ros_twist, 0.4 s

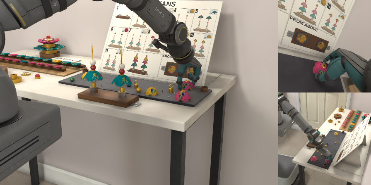R 628 -264 22, 15 19 -97, 82 -58 1, 26, tips 13 12 104, 13 65 105, 5 37 60. Camera -422 -512 344, 89 35 -31, 36 -93 0

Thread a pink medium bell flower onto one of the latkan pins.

twist: {linear: {x: 0.004, y: -0.002, z: 0.002}, angular: {x: -0.01, y: -0.01, z: 0.15}}
gripper: {position: 0.024}
thumb: {thumb_x: 0.000, thumb_y: 0.000, thumb_z: 0.000}
index: {index_x: 0.000, index_y: 0.000, index_z: 0.000}
middle: {middle_x: 0.000, middle_y: 0.000, middle_z: 0.000}
